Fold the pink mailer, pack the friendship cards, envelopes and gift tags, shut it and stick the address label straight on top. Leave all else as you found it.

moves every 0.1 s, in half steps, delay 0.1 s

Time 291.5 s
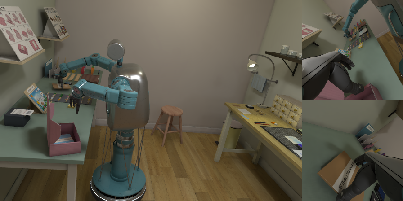C520 R320683765506600506448498585096t517486622i521609623m503607624e396611763 L408650578492599512556514418061t515491624i521416626m504416625e488603522

R541472416499480498500
R541480411499480498500
R542482408502478499500e499482496
R542482408502478499500e495480491
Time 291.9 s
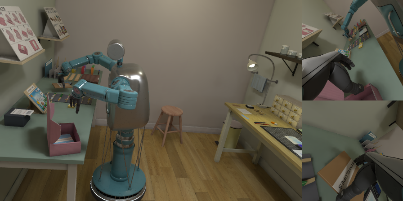C520 R328677748505600507437498577096t517486622i521609623m503607624e399608766 L408650578492599512556514418061t515491624i521416626m504416625e488603522

R543482409499478498500e490484487 Le502504499
R543484409499480498500e486488483
R543484409499480498500e483484475
R542480408499478498500
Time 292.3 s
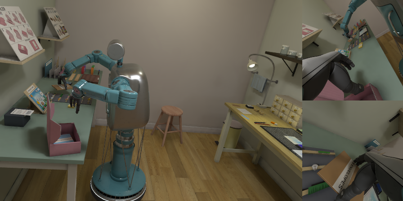C520 R336673729504600509425497566096t517486622i521609623m503607624e397604764 L408651578492599512556514418061t515491624i521416626m504416625e488604522

R543480409499478498500
R543484409499478498500
R541484411499480498500
R539484418500482500500e476482457
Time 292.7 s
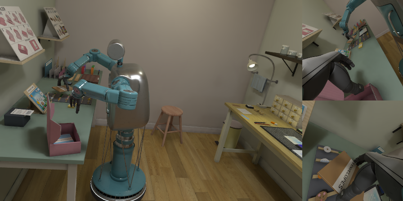C520 R345669709503600509415498553096t517486622i521609623m503607624e392601757 L408651578492599512556514418061t515491624i521416626m504416625e488604522

R534486430500484500500e479484458
R523490451499488498500e487488467
R512492470499492498500
R507496487
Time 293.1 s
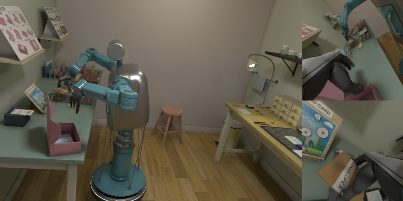C520 R352666694502600509410498543096t517486622i521609623m503607624e388598749 L408650578492599512556514418061t515491624i521416626m504416625e488604522

hold
hold
hold
B498503503
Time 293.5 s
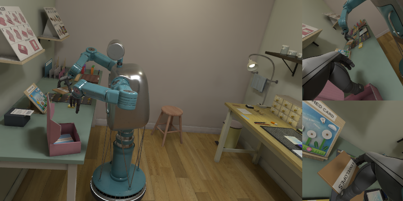C520 R352666693502600509409498542096t517486622i521609623m503607624e387598747 L408650578492599512556514418061t515491624i521416626m504416625e488604522

B494512511
B488525523
B481536534
B475545542
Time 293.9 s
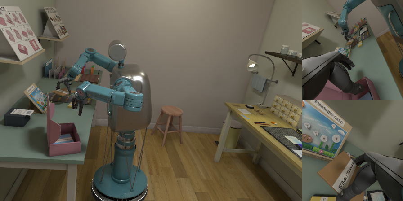C520 R355666680502600508407499537096t517486622i521609623m503607624e388598740 L416650568492599511559514421061t515491624i521416626m504416625e496604518

B472551547
B471553550
B471552550
B473547546
